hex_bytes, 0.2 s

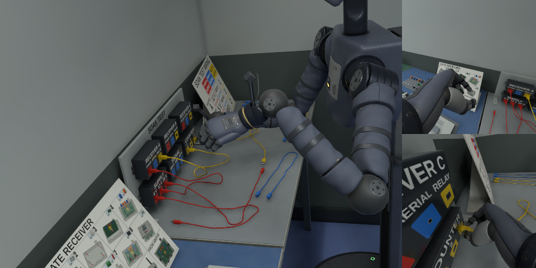R -144 891 1836, -63 75 22, 35 2 94, 1, tips 15 35 124, 16 58 126, 7 45 63, -10 43 56, -22 42 51. L -63 568 1146, -41 75 52, 89 21 40, 11, tips 15 -29 124, 15 -65 126, 6 -44 74, -10 -40 66, -21 -39 60. Base. Camera 953, -6 43 90, 99 15 0

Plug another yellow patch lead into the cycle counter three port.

8148037FC7D681A82EFFF800800800800800800800800800800800800800800800800800800800800800E4B800800800800800800800800800800800800800800800800800800
